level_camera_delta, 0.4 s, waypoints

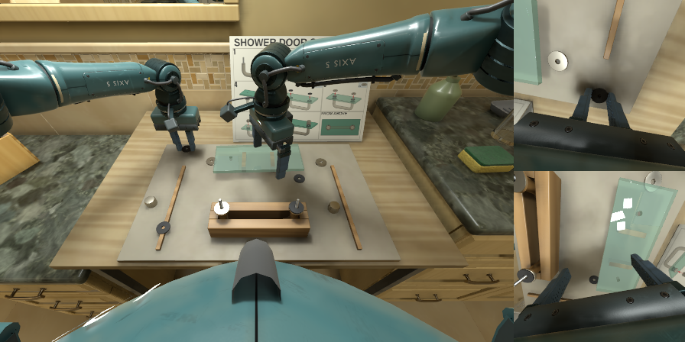R 28 353 364, 0 100 -1, -43 1 90, 110. L -210 413 472, 0 100 0, -100 0 0, 28. Base. Head 0 48. Camera 450, 0 74 67, 100 0 0

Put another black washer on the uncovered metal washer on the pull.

R478509554501544500500 L568438390500500500495 B500500500
